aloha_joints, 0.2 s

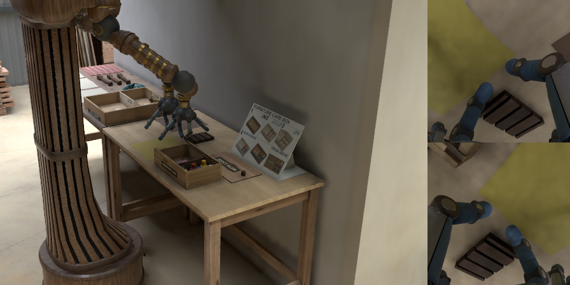R joints 59 64 -122 111 53 -73 -22, 511 -221 934, 0 1 -100, 5 100 1, 34, tips 0 -27 179, 146 0 158, 0 27 179, -144 0 160. L joints 24 60 -111 98 56 -76 -8, 520 -28 933, 0 0 -100, 4 100 0, 33, tips 0 27 179, 146 0 158, 0 -26 179, -146 0 158. Torso joints 599. Base. Camera -839 -2602 2045, 50 77 -39, 84 -54 1
[0.427, 1.044, -1.946, 1.719, 0.973, -1.328, -0.147, 0.17, 0.000, 0.027, 0.179, 0.146, 0.000, 0.158, 0.000, -0.026, 0.179, -0.146, 0.000, 0.158, 1.033, 1.117, -2.127, 1.937, 0.920, -1.273, -0.390, 0.17, 0.000, -0.027, 0.179, 0.146, 0.000, 0.158, 0.000, 0.027, 0.179, -0.144, 0.000, 0.160, 0.599, 0.000, 0.000, 0.000]

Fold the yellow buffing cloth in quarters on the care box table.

[0.408, 1.019, -1.947, 1.668, 0.960, -1.307, -0.155, 0.17, 0.000, 0.027, 0.179, 0.146, 0.000, 0.158, 0.000, -0.026, 0.179, -0.146, 0.000, 0.158, 1.025, 1.098, -2.148, 1.898, 0.896, -1.253, -0.403, 0.17, 0.000, -0.027, 0.179, 0.146, 0.000, 0.157, 0.000, 0.027, 0.179, -0.147, 0.000, 0.157, 0.599, 0.000, 0.000, 0.000]
